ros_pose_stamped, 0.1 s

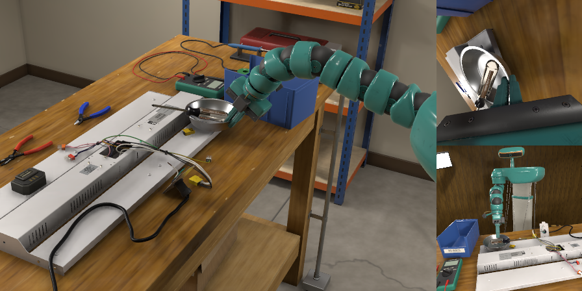R 756 336 51, 42 33 -85, -67 -52 -53, 4. Camera -632 849 808, 82 -29 -49, -31 -95 3
pose: {position: {x: 0.7559, y: 0.3357, z: 0.0509}, orientation: {x: -0.864, y: 0.423, z: -0.120, w: 0.247}}
gripper: {position: 0.0044}

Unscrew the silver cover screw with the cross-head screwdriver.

pose: {position: {x: 0.7557, y: 0.3358, z: 0.0503}, orientation: {x: -0.863, y: 0.423, z: -0.121, w: 0.248}}
gripper: {position: 0.0197}
